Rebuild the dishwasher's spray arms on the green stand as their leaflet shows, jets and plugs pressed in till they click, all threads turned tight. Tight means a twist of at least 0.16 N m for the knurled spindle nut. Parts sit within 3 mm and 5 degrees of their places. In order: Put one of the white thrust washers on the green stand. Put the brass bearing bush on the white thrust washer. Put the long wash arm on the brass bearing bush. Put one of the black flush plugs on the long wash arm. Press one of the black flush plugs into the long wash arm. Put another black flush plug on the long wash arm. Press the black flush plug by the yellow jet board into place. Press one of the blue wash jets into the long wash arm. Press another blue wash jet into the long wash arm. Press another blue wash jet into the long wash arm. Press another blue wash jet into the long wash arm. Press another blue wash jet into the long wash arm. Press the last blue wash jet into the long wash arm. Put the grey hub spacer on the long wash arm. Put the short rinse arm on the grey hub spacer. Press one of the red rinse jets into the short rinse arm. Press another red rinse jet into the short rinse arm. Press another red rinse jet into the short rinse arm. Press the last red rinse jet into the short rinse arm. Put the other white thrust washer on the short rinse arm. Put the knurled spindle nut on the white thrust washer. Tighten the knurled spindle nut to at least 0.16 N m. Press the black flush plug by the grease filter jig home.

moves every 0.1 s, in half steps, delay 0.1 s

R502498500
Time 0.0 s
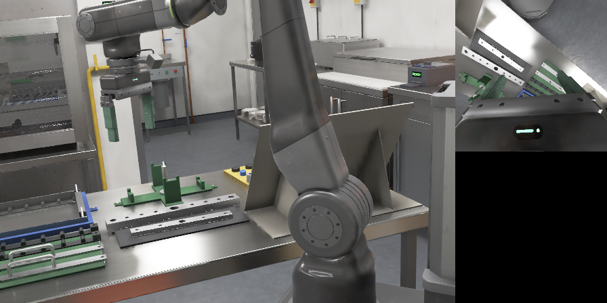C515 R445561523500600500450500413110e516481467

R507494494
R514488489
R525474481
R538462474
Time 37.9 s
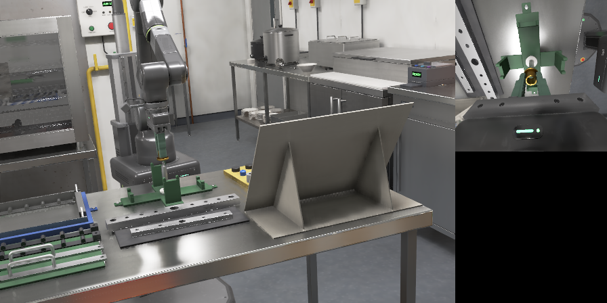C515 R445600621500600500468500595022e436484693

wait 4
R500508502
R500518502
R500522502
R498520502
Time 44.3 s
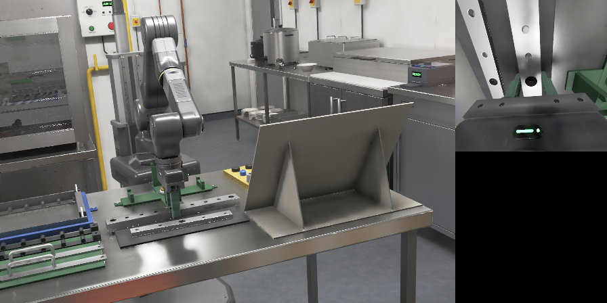C515 R455629575500600500466500594040e449513648

R500498502500500500490
R500498502500500500490
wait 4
R500482502
R499464504
R497442513
R495428524
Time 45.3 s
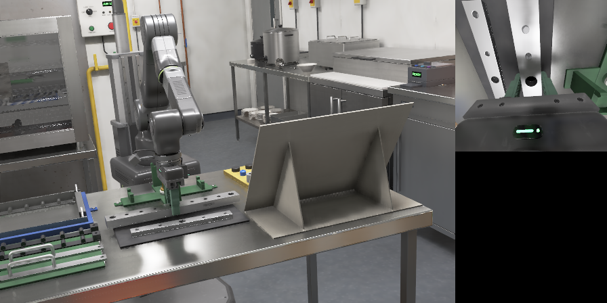C515 R455626576500600500466500594040e449511650

R491424545
R487432564
R484442579500502500500
R481454586
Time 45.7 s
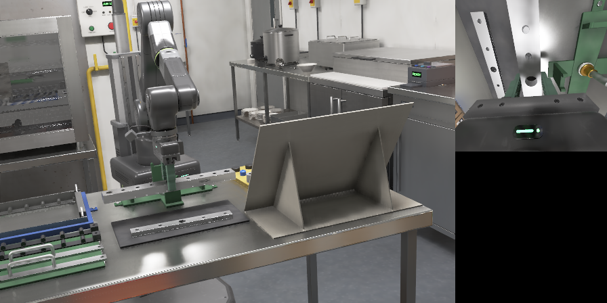C515 R453611585500600499466500594040e445500662

R480462590
R480468592
R482474591502502500500
R483478585
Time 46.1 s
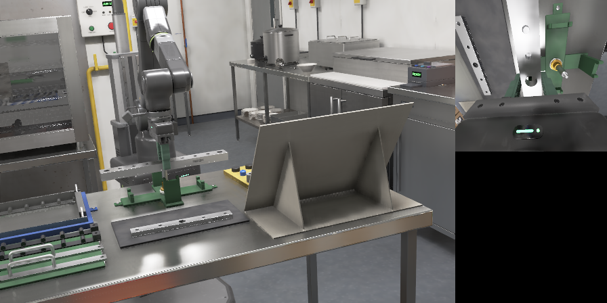C515 R448603604500600499467501594040e441489679

R486484570
R488492553500500500500
R492504532
R497508513
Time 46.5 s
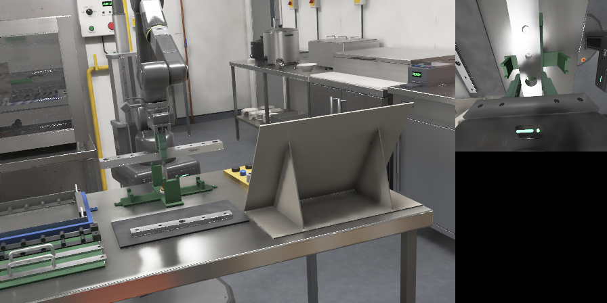C515 R445600619500600500468500595040e437484692

R501506504
hold
hold
hold
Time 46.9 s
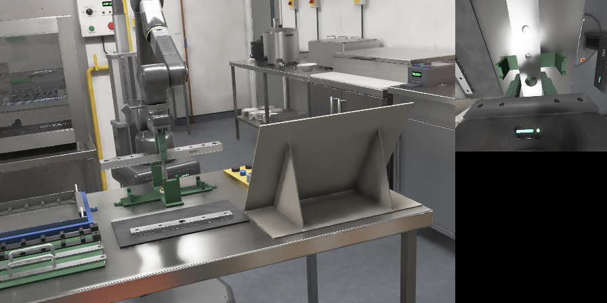C515 R445601621500600500468500595040e437484692

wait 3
R498508502
R498520502
R498536500
R500548500
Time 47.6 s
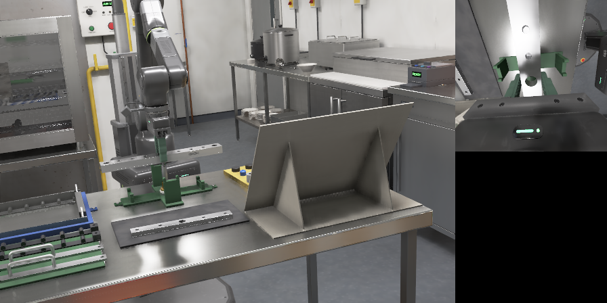C515 R445604621500600500468500595040e437484690

R500552502
R498548502
R498534502
R500522502
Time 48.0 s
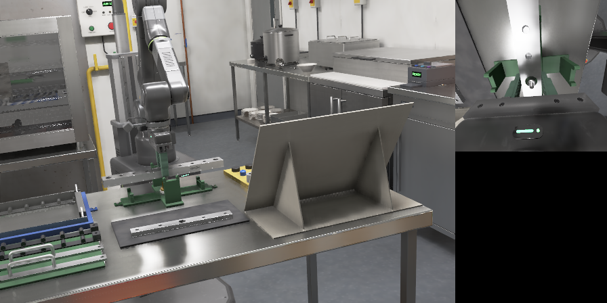C515 R445616621500600500468500595040e440488682

R500518502
R500518502
R498520502
R498520502
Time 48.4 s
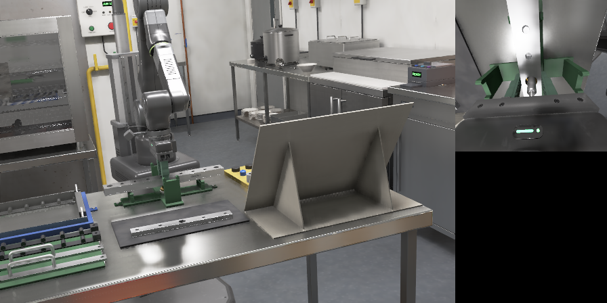C515 R445621621500600500468500595040e442490678

R500510502
R500500502
hold
hold
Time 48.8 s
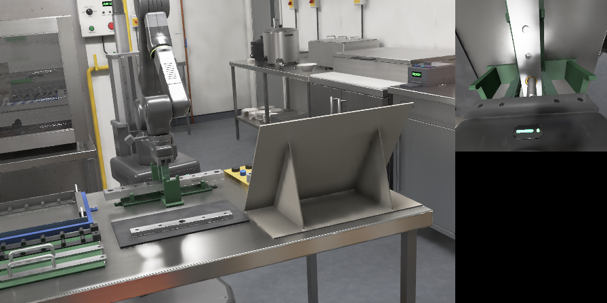C515 R445624621500600500468500595040e442491676

R498500502500500500510
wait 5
R500498502
hold
hold
R500482502
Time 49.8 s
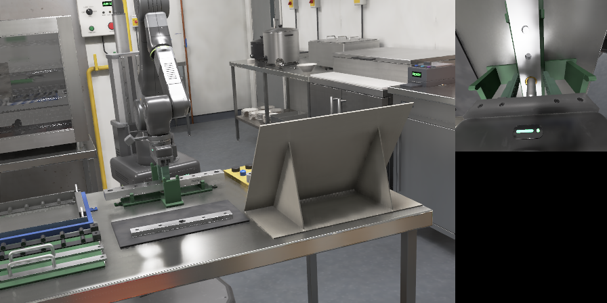C515 R445624621500600500468500595050e442491676

R503466504
R510456510
R520452518
R536458527500504500500
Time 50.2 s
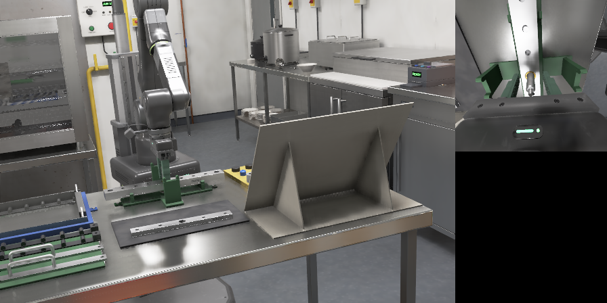C515 R446618622500600500468500595050e441488681

R546468534500512500500
R539482529500522500500
R527490521500532500500
R522494518502536500500
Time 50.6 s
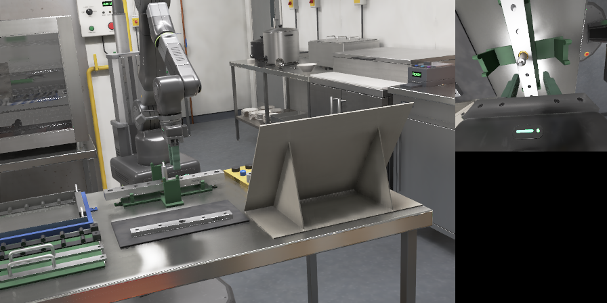C515 R454611628500600499477500597050e442485690

R524496519502536498490
R527496521500536498500
R529496523500536500500
R531496524500536500500
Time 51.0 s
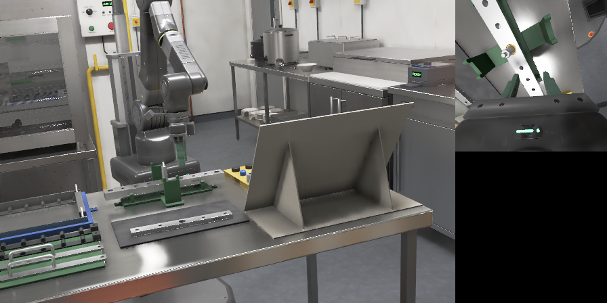C515 R460610632500600500505500600050e443484693

R534498526500536500500
R537498529500536500500
R539500531500536500500
R541500530500536498500
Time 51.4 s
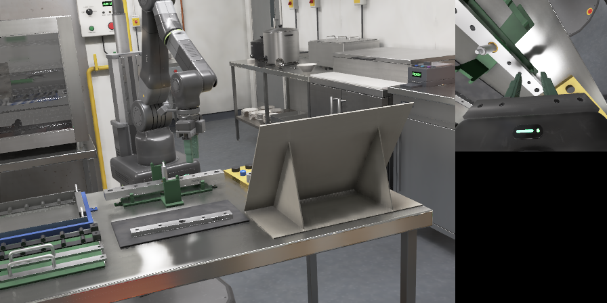C515 R467610637500600500532500595040e445484697

R541500530502536498500
R539500531502536500500
R539500529500536500500
R534502526500536500500
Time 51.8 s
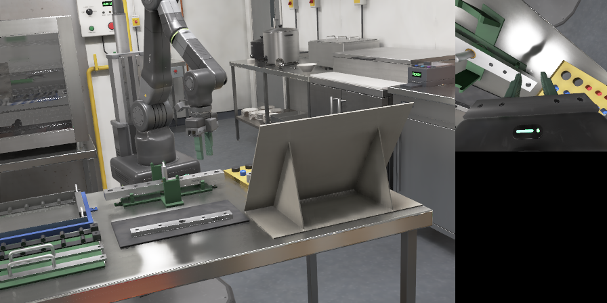C515 R476610644500600500557500582040e447483700

R531502524500536498500
R529502523500536498500
R525502521502536500500
R522502518502536500500
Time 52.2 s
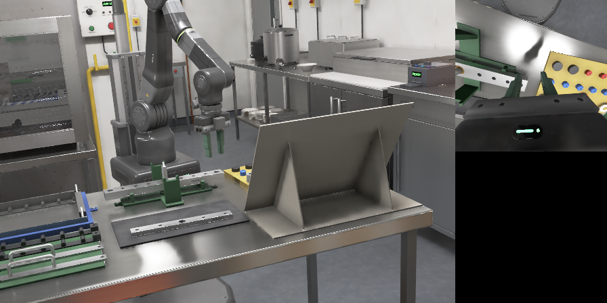C515 R484610649500600499578500563040e450484702

R524504516500536500500
R524504519500534500500
R529508523500530498500
R539516529500518498500
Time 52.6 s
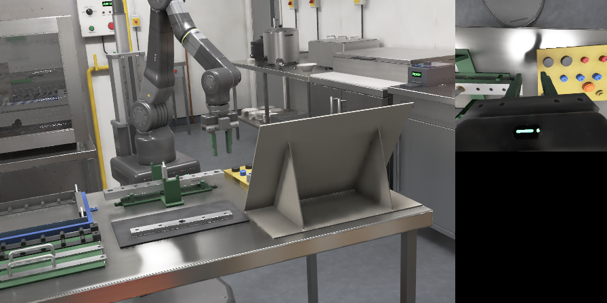C515 R489611653499600500592501540040e452484703

R544524534
R534528526
R515528511
R503516504
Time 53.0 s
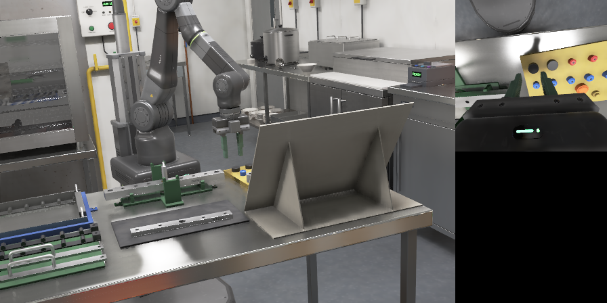C515 R498616659500600500595500532040e459486703

hold
hold
R498500500
R498500500
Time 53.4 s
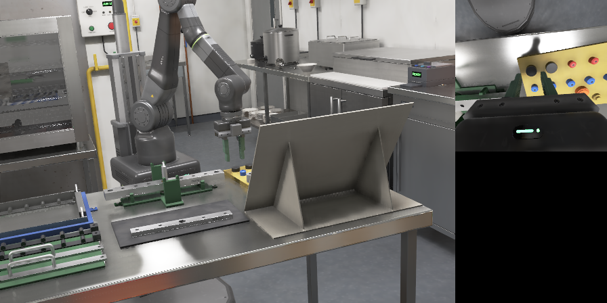C515 R498619660500600500595500532040e460487702

hold
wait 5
R498508500
R498518500
R498528500
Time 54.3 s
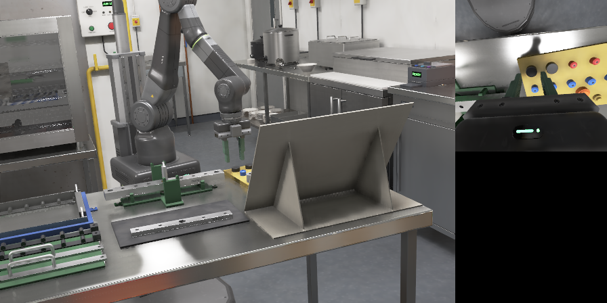C515 R498620660500600500595500532040e461487702

R498532500
R500528500
R500522500
hold
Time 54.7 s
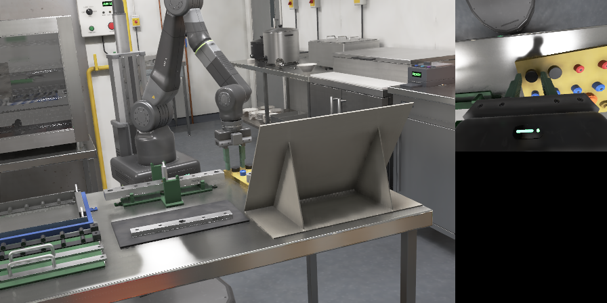C515 R498626660500600500595500532040e466490699

R498502500
R498500500500500500460
hold
hold
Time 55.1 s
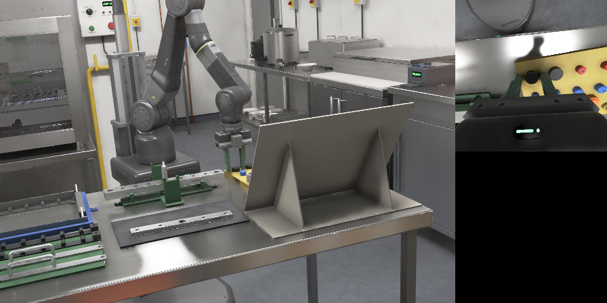C515 R498628659500600500595500532040e467490698

R498498500
hold
hold
R498482500
R496462501
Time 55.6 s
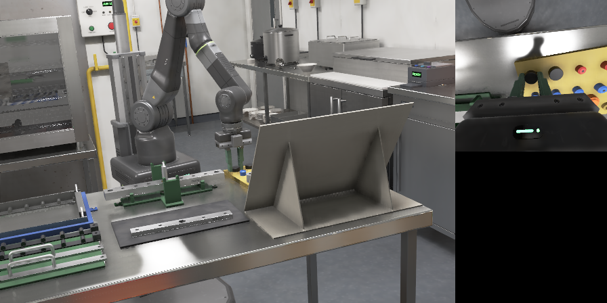C515 R498627659500600500595500532026e467490698

R487448495
R474442485
R452442473
R429446463
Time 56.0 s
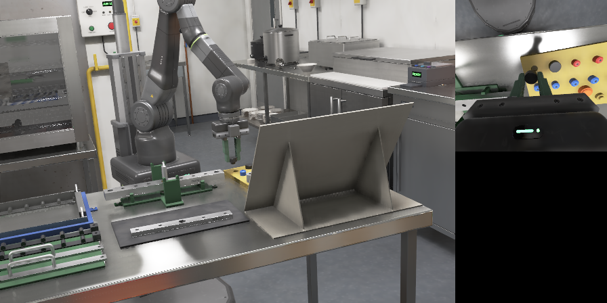C515 R496617658500600500595500532026e458486702

R415456456
R410464451
R410472449
R410476447
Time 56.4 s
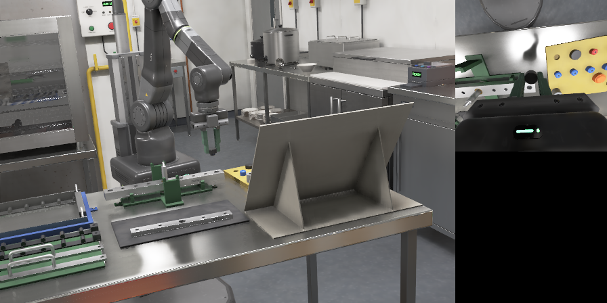C515 R478607648501600500595499532026e445482704

R408478447
R408478449
R408478449
R408478447
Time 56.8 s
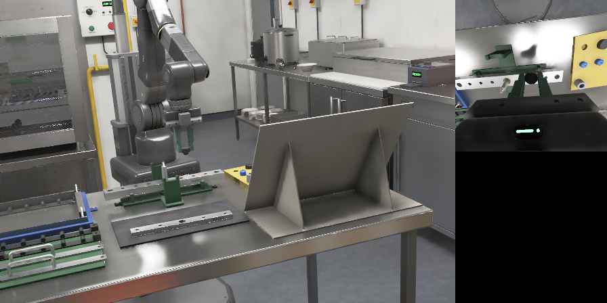C515 R459602637501600500595499532026e438481703

R408480447
R408480449
R408480449
R408482449
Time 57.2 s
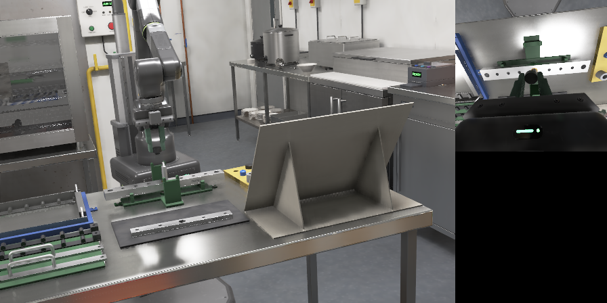C515 R438597625501600500595499532026e433482698

R410492449
R414502450
R424518456
R435532464
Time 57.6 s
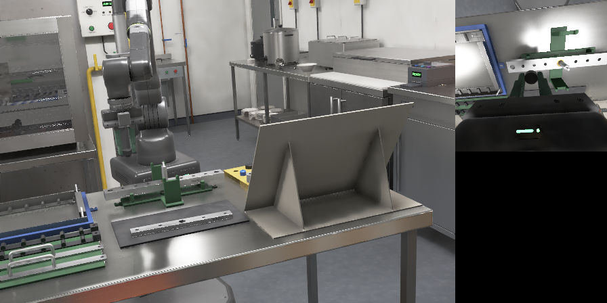C515 R419595614501600500595499532026e428484690

R454550475
R470560484
R484554493
R494540499
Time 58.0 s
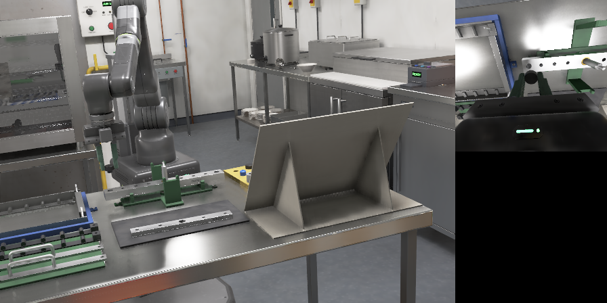C515 R408605608500600500595500532026e425489678

R500522502
hold
hold
hold
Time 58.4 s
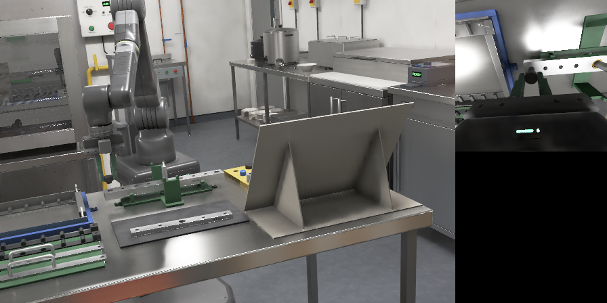C515 R407611607500600500595500532026e425491674

hold
hold
R503498504
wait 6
R499512504
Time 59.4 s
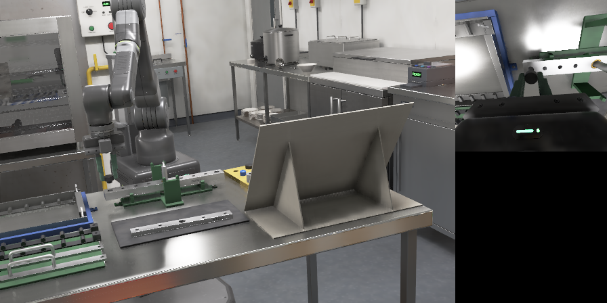C515 R407611608500600500595500532026e425490674

R499526504
R498530502
R499524504
R501520504
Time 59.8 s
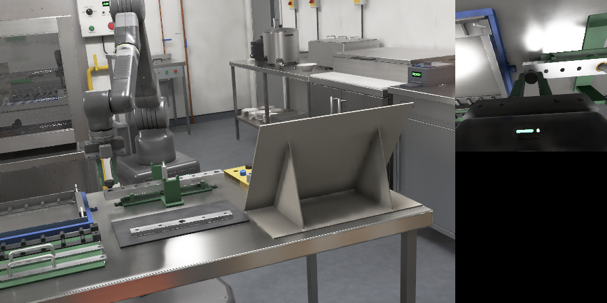C515 R407616608500600500595500532026e424492671

R500514502
R500508502
hold
hold
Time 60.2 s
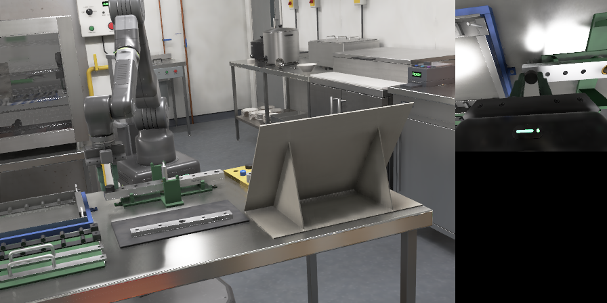C515 R407619608500600500595500532026e424493669

R500500502
R500498502500500500511
hold
hold
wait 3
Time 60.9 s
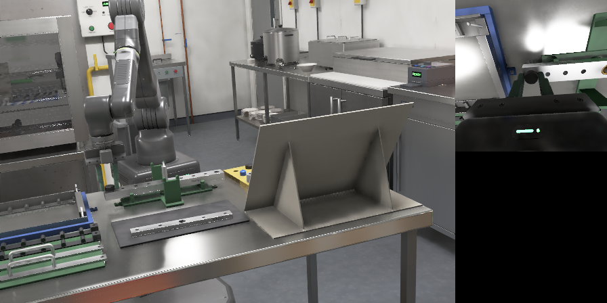C515 R407619608500600500595500532037e424493670

R502496502
R502486502
R501476504500500500540
R505478505500500500540
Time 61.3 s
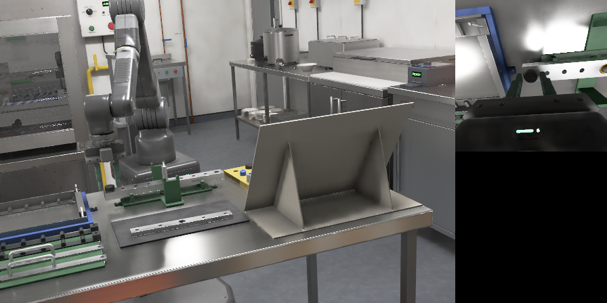C515 R407617608500600500595500532047e424493670

R511484506498500502540
R522492510499500504533
R533498514499500506500
R544500515498500509500
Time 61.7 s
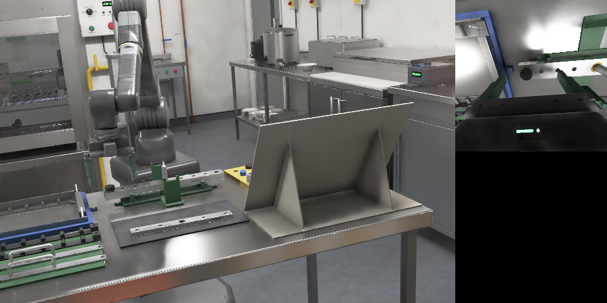C515 R410614609498600499595502532110e426491674

R546500517495500507500
R538500517497500507500
R527500513499500504500
R516500507
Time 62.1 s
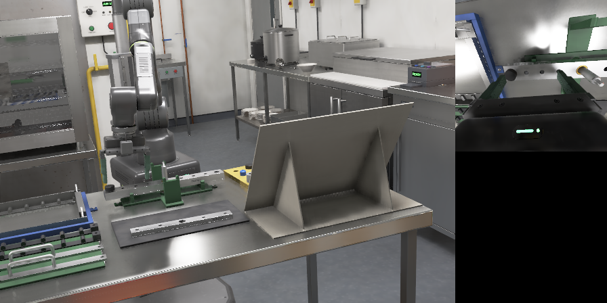C515 R419615612492600498594508532110e431489677

hold
hold
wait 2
R498510500
R498520500
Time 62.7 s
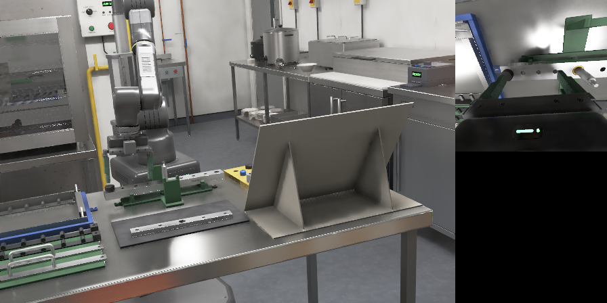C515 R420615613492600497594508532110e432489677

R500522500
R500522502
R501526504500498500500
R501532504
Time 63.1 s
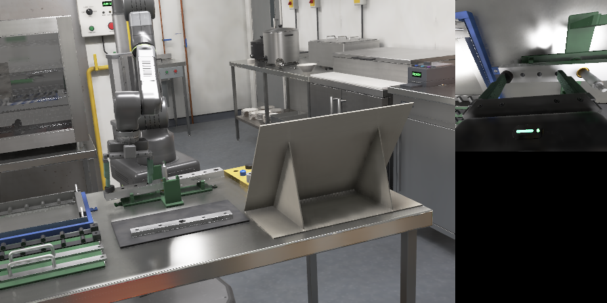C515 R420618612491600497594509532110e433490675

hold
R501532504
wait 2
R501518504
R500504502
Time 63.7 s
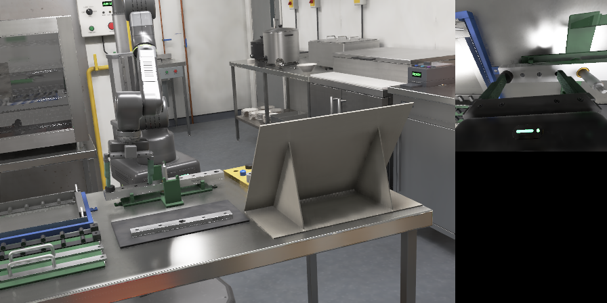C515 R420618612490599496594511532110e433491675

R498490502
R496476501501500496460
R485478497501500496460
R472488493501500494460
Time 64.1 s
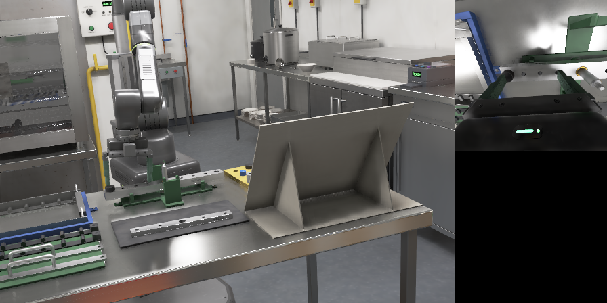C515 R420616612491600497594509532110e432490677

R459496488502500491500
R452500485502500491460
R456502486503500493462
R465500491503500495500
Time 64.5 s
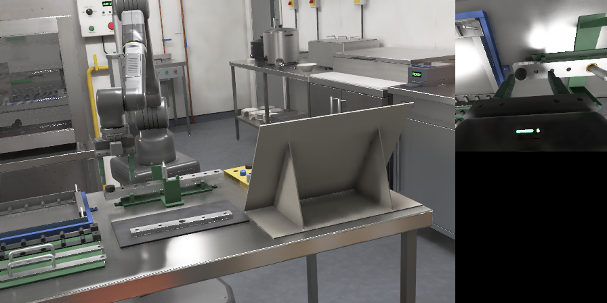C515 R411614609497600499595503532070e427490674

R481498496
R496500499
R502508502
R503516504
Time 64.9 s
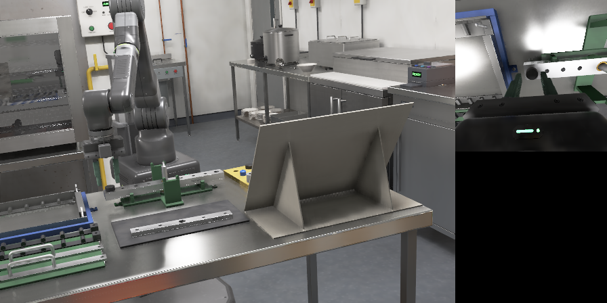C515 R407615608500600500595500533040e424492672

R500518502
R500516502
hold
R500502502
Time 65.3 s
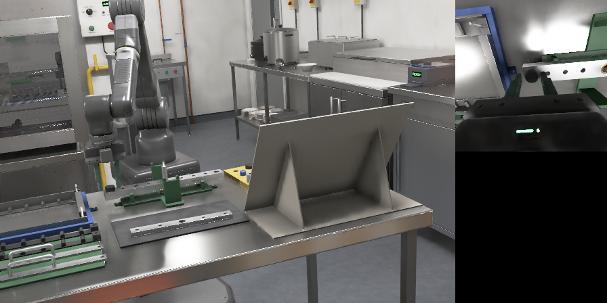C515 R407618608499600500595500533040e424493669

hold
R500500502500500500460
hold
hold
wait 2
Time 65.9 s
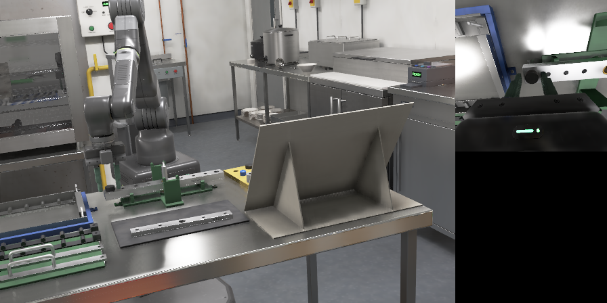C515 R407619608500600500595500533040e424493669

hold
hold
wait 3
R500494502498500500500
R500490502498500498500
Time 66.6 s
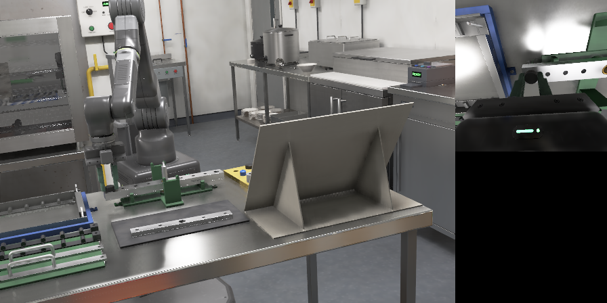C515 R407619608500600500595500532026e424493669

R500490502
hold
hold
hold
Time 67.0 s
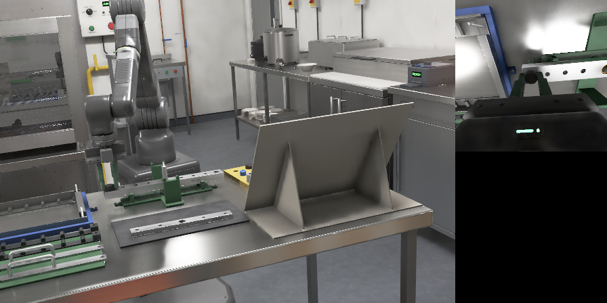C515 R407618608499600499595501532026e425493670

R498500502
R498504502500500498510
hold
R500502502
hold
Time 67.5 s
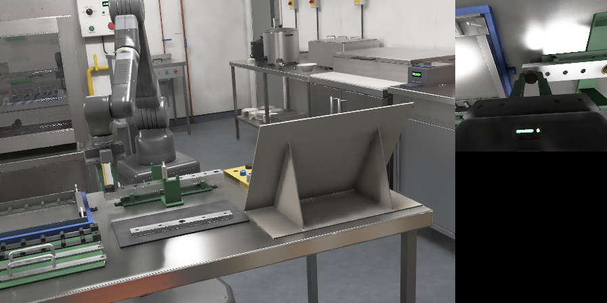C515 R407619608500600499595500532030e424493670

hold
hold
R500482502
R503464504
